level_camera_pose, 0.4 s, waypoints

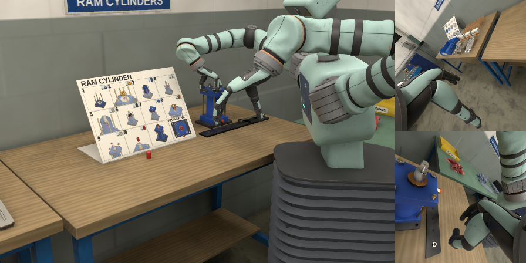R 58 409 1642, 0 100 0, 100 0 -7, 12, tips 15 22 90, 14 57 92, 5 37 62. L 93 267 854, 0 100 0, 96 0 26, 81, tips 13 10 103, 18 -89 104, 3 -90 105. Base. Camera 576, 0 33 94, 100 -1 0
R515602660500600500600500493012t500500500i500500500m500500500 L523567464500600500596500526081t500500500i500500500m500500500 B500500500

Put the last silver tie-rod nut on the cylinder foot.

R514612658500600500585501553012
